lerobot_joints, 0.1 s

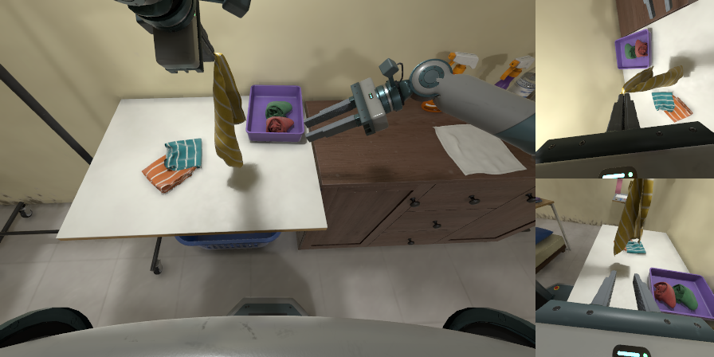R joints 65 55 -70 109 118 -51 -52, 563 -109 1017, 1 85 -53, 100 -1 0, 40. L joints 110 33 -83 135 71 -99 10, 560 112 1212, 69 0 -72, -72 -3 -69, 2. Torso joints 732. Base. Head 0 56. Camera 127 -1 1445, 56 0 -83, 0 -100 0
{"right_j1.pos": 64.8, "right_j2.pos": 54.6, "right_j3.pos": -69.8, "right_j4.pos": 109.2, "right_j5.pos": 118.3, "right_j6.pos": -50.7, "right_j7.pos": -52.2, "right_grip.pos": 31, "left_j1.pos": 110.3, "left_j2.pos": 33.5, "left_j3.pos": -82.6, "left_j4.pos": 134.9, "left_j5.pos": 71.5, "left_j6.pos": -99.2, "left_j7.pos": 10.1, "left_grip.pos": 1, "t1.pos": 731.8, "forward.pos": 0.0, "left.pos": 0.0, "turn_left.pos": 0.0, "pan.pos": 0.0, "tilt.pos": 56.0}

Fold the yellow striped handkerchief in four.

{"right_j1.pos": 65.1, "right_j2.pos": 56.1, "right_j3.pos": -70.4, "right_j4.pos": 114.8, "right_j5.pos": 113.9, "right_j6.pos": -44.9, "right_j7.pos": -45.9, "right_grip.pos": 33, "left_j1.pos": 110.3, "left_j2.pos": 33.5, "left_j3.pos": -82.6, "left_j4.pos": 134.9, "left_j5.pos": 71.5, "left_j6.pos": -99.2, "left_j7.pos": 10.1, "left_grip.pos": 2, "t1.pos": 731.9, "forward.pos": -0.1, "left.pos": -0.1, "turn_left.pos": 0.0, "pan.pos": 0.2, "tilt.pos": 55.8}
